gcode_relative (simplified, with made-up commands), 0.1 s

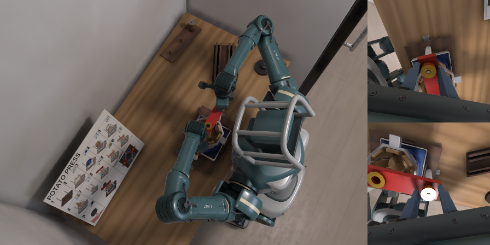R 284 -123 217, 0 1 -100, 43 -90 -1, 38. L 287 87 217, 0 0 -100, 89 -46 0, 38. Base. Camera 97 436 1607, 19 -28 -94, -87 -50 -3

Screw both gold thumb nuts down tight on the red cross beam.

T1 G91 G1 X-0.5 Y0.0 Z0.1 A0.0 B0.0 C0.0 S20.8
T2 G91 G1 X0.0 Y0.0 Z0.0 A0.0 B0.0 C7.6 S20.8
